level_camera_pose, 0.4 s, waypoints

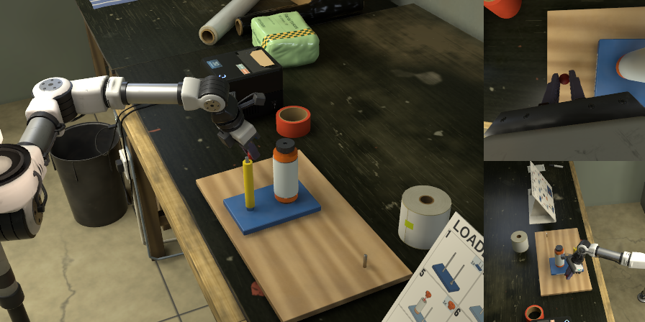R -28 899 1316, 34 90 26, 60 1 -80, 19. Camera 995, -3 57 82, 100 6 0
R493725579534590526560501420019

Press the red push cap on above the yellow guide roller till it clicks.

R487694552533591526560501420000
